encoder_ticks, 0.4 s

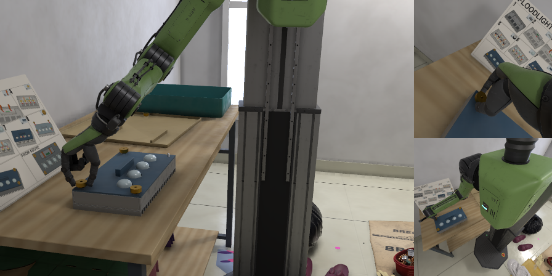R joints -4 37 88 -83 91, 382 -499 67, 1 1 -100, 4 -100 -1, 13, tips 15 27 124, 16 65 125, 7 45 70, -10 41 62. Torso joints 843. Base. Camera 1313 -136 461, -96 -7 -28, -8 100 2
2006,2466,3050,1099,3080,13,15,27,124,16,65,125,7,45,70,-10,41,62,843,0,0,2048

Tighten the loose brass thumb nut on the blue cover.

2008,2465,3048,1099,3080,17,5,26,124,25,68,125,7,45,69,-10,41,62,843,0,0,2048
